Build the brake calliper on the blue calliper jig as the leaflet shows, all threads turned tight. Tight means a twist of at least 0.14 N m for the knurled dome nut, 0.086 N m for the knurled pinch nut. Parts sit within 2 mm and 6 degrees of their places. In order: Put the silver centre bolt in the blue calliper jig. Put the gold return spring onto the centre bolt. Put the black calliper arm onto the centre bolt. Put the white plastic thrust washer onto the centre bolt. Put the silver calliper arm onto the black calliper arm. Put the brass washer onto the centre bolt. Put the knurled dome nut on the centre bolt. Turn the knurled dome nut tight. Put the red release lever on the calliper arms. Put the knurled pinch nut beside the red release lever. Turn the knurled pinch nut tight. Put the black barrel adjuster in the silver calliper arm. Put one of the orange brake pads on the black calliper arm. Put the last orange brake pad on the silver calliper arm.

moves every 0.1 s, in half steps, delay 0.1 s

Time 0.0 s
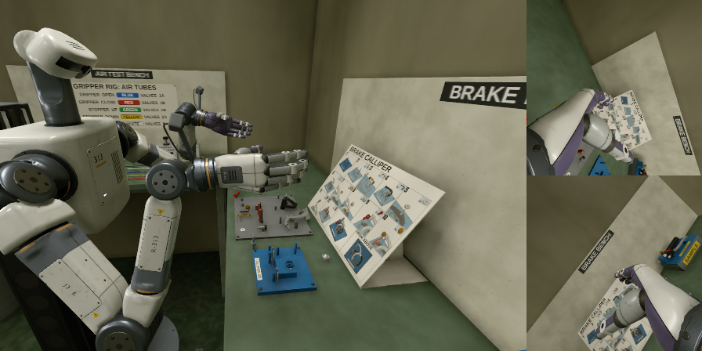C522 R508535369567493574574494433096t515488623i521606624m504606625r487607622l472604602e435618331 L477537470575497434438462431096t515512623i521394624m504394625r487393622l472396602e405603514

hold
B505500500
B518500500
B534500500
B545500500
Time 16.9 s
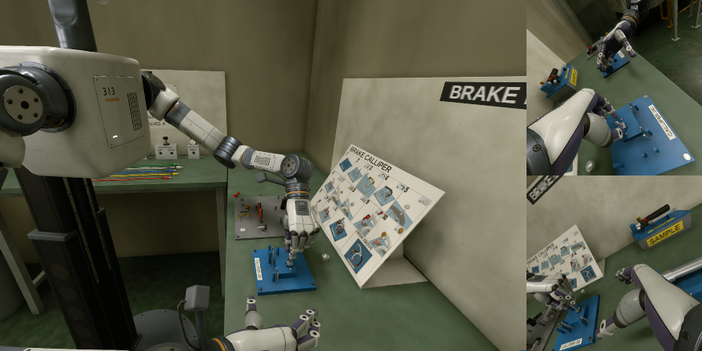C522 R509597327524536590597500474096t515488623i521606624m504606625r487607622l472604602e392576290 L519602372489599494483504598008t516470624i516437625m507456565r490459558l478459552e468562460

L500500500500500500500m500502504r500501505l500501502
Lm500502504r500501504l500500502
Lr500500502
Lt500502501i500496501m500500502
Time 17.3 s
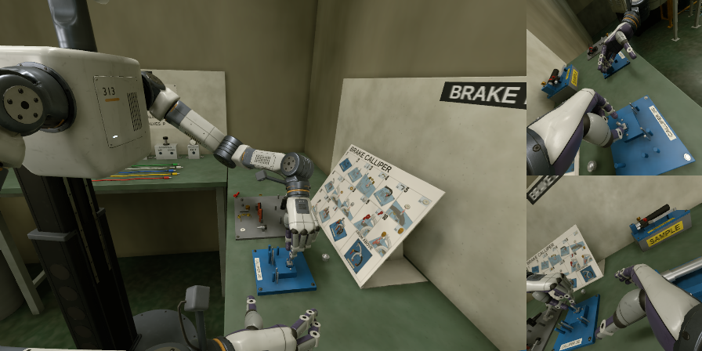C522 R509597327524536590597500474096t515488623i521606624m504606625r487607622l472604602e392576290 L519601372489599494483504598008t515470624i515436625m507458570r490460564l478461556e469562460

Lt500512502i499485502m500499501
Lt500527502i499472502m500499501l500500501
Lt500535499i500469499m500499501r500500501l501500502
Lt500530496i501474496m500499501
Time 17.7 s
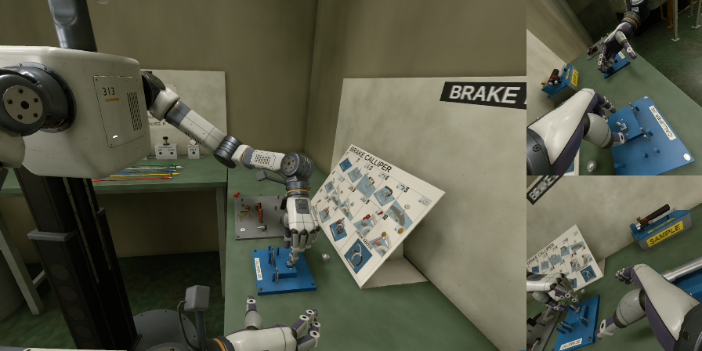C522 R509597327524536590597500474096t515488623i521606624m504606625r487607622l472604602e392576290 L519601372489599494483504598038t515489627i514414628m507458573r490460565l478461557e469562460

Lm500499502l500500502
hold
Ll500500501
hold
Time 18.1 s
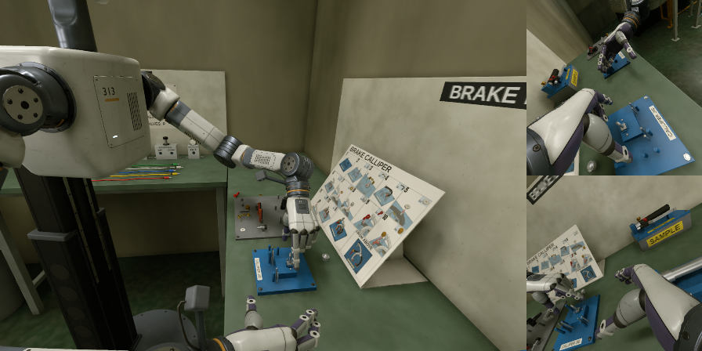C522 R509597327524536590597500474096t515488623i521606624m504606625r487607622l472604602e392576290 L519601372489599494483504598070t515512623i515397625m507457575r490460566l478461559e469562460

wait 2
L496492506500508500500t500487502i499507501
L493486512500518500500t501483500i500512501
L489486523500532500500t500484496i500511500
L484496531502540500500t500488489
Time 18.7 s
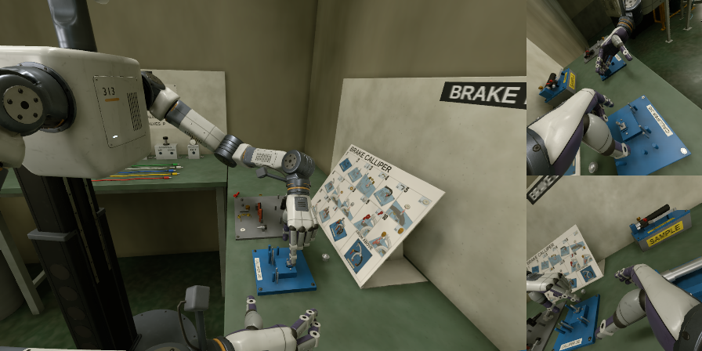C522 R509597327524536590597500474096t515488623i521606624m504606625r487607622l472604602e392576290 L518599374489599495491504600052t515498624i515407627m507456575r490460566l479461559e469561460

L478502541502550500500t501488484i500508489
L475504547502556500500t501489487i501512482
L473506548502558500500t501487492i501510484
L473506548504558500500t501490497i501509491
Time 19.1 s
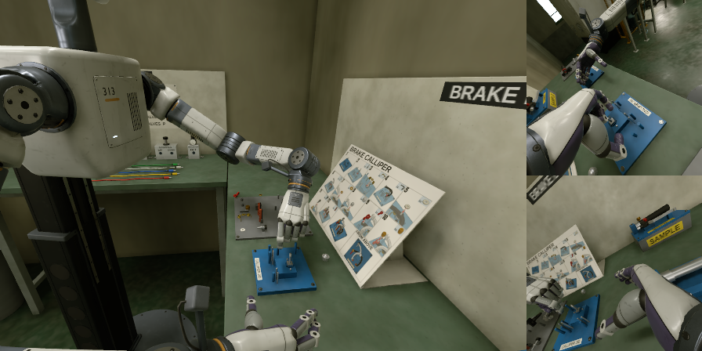C522 R509597327524536590597500474096t515488623i521606624m504606625r487607622l472604602e392576290 L514600381489599499521503598032t516485609i515419616m507456575r490460566l479461559e471559462

L471508548504560500500t501488499i501510498
L471506548504560500500t501492500i502512500
L471508548504558500500t499504500i500501500m500500499
L471508550504560500500t500502500i500501499m500500497r500500498l500500498e514478509
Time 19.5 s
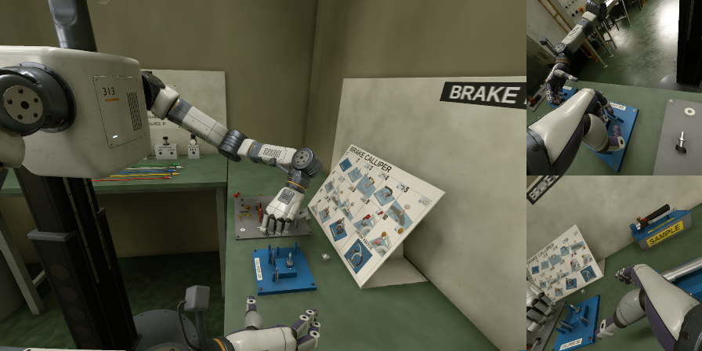C522 R509597327524536590597500474096t515488623i521606624m504606625r487607622l472604602e392576290 L507601392491599507562501578011t517471606i518433608m507456575r490460566l479461559e472556462

L471508550504560500500t500502500i500503500m499500500r500500501l501500500e517468517
L473506550504558500500t500498500r500500501l500500501e521460521
L471506550504558500500t500496500e519460521
L471508550504558500500t500498499i500501499r500500499l500500501e515466519
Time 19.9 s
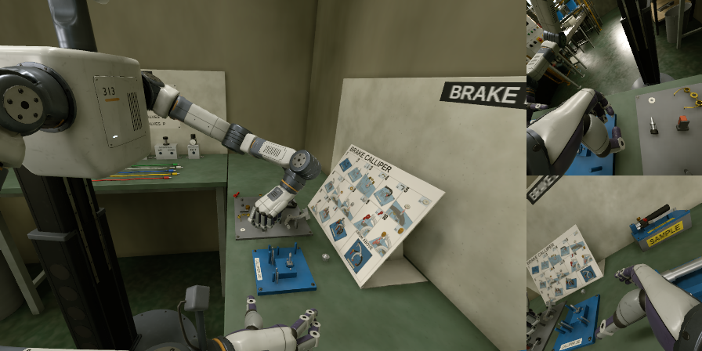C522 R509597327524536590597500474096t515488623i521606624m504606625r487607622l472604602e392576290 L502603403495599512589499546013t517473606i518435608m506457574r490460566l479461560e475551465

L471508550504560502500t500497500i500501500r499500500e513468517
L471508550502558502500t500500499i500502499r500500499l500500499e515464519
L471508550502558500500t500499500i500501500r500500501e517456521
L471508550502558500500i500502499m501500500r500500499e517452519
